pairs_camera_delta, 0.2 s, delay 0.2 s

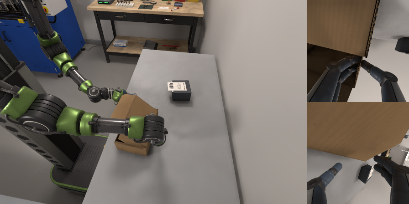R 1 112 753, -11 -19 98, -35 -91 -21, 75, tips 0 -47 146, 12 45 147, -12 45 146. L -92 9 849, 88 42 -24, 46 -61 65, 0, tips 0 14 144, 12 -1 144, -12 -3 146. Base. Camera 753, 0 -66 -75

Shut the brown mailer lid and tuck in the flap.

R: position x=-2 y=-24 z=+48 rotation rx=+0.0 ry=-1.5 rz=-1.7 grip=+1 thumb thumb_x=+0 thumb_y=+0 thumb_z=+0 index index_x=+0 index_y=+0 index_z=+0 middle middle_x=+0 middle_y=+0 middle_z=+0 | L: position x=+1 y=+0 z=+1 rotation rx=+0.0 ry=+0.0 rz=+0.1 thumb thumb_x=+0 thumb_y=-6 thumb_z=-2 index index_x=+0 index_y=+10 index_z=-6 middle middle_x=+0 middle_y=+10 middle_z=-5 | base forward=+0 left=+0 turn_left=+0.0
